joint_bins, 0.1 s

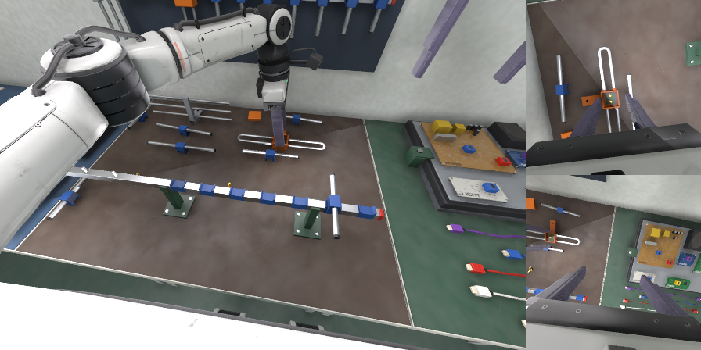R joints 120 33 -100 58 -72 109 -154, 550 -284 273, 0 0 -100, 0 -100 0, 128. L joints 92 4 -91 46 99 -86 -49, 595 21 58, -1 -14 -99, -100 1 1, 57. Torso joints 273. Base. Head 8 52. Camera 145 11 435, 61 9 -78, 14 -99 0

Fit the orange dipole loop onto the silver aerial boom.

128 128 128 128 128 128 128 255 128 130 128 130 128 129 128 113 128 128 128 128 128 128
